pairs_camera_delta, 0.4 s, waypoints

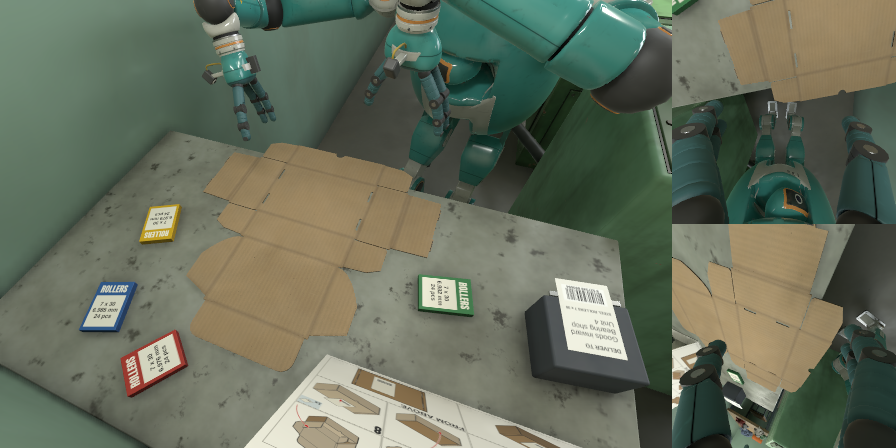R -177 -226 748, 24 84 48, 14 -52 84, 126, tips 0 -75 146, 12 74 147, -12 74 147. L 124 -206 601, 5 58 81, -81 -45 37, 126, tips 0 75 145, 12 -74 147, -12 -74 147. Base. Camera 1378, -5 -58 -81

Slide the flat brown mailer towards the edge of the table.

R: position x=+6 y=+53 z=-40 rotation rx=-8.0 ry=-28.3 rz=-12.2 index index_x=+0 index_y=+0 index_z=+0 middle middle_x=+0 middle_y=+0 middle_z=+0 | L: position x=+0 y=+0 z=-1 rotation rx=+0.0 ry=-0.1 rz=+0.1 | base forward=+0 left=+0 turn_left=+0.0
